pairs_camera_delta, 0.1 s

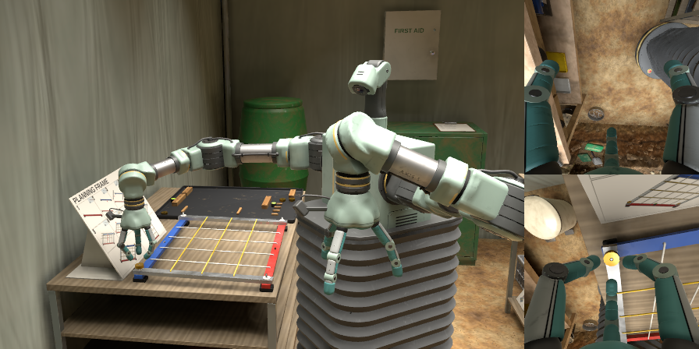R -380 243 1661, 2 97 26, 75 -18 64, 36, tips 0 -26 147, 22 13 147, -23 13 147. L 159 170 971, 2 97 26, -43 -22 87, 142, tips 0 82 147, 71 -41 147, -71 -41 147. Base. Camera 743, -2 -97 -26

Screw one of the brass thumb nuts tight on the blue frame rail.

R: position x=+0 y=+0 z=+0 rotation rx=-0.1 ry=-2.3 rz=-0.6 grip=+1 thumb thumb_x=+0 thumb_y=+0 thumb_z=+0 index index_x=+0 index_y=+0 index_z=+0 middle middle_x=+0 middle_y=+0 middle_z=+0 | L: position x=+0 y=+0 z=+0 rotation rx=-0.1 ry=+0.0 rz=+0.0 | base forward=+0 left=+0 turn_left=+0.0
